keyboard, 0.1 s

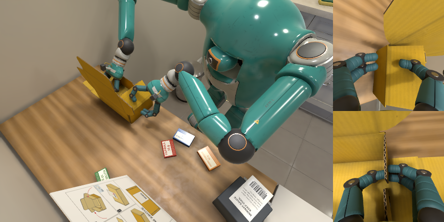R -285 636 584, -46 72 -52, -75 0 67, 0, tips 0 -10 129, 12 5 130, -12 5 131. L -111 565 442, -75 64 -17, -62 -59 52, 41, tips 0 30 129, 12 -28 131, -12 -29 130. Base. Camera 655, 1 80 60, 100 -1 0

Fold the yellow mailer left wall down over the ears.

L> a4 f5 w3 z3
